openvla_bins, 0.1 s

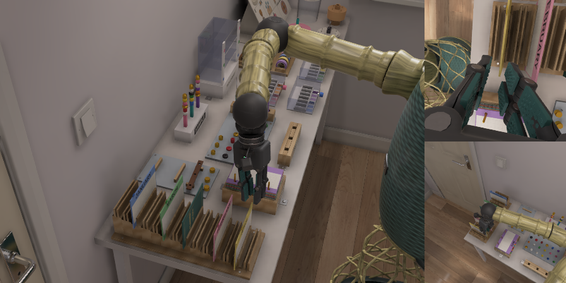R 107 131 1300, 7 88 46, -86 -18 48, 22. Base. Camera 1091, 1 -77 -64

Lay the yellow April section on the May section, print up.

126 132 125 136 119 127 50 128 128 128
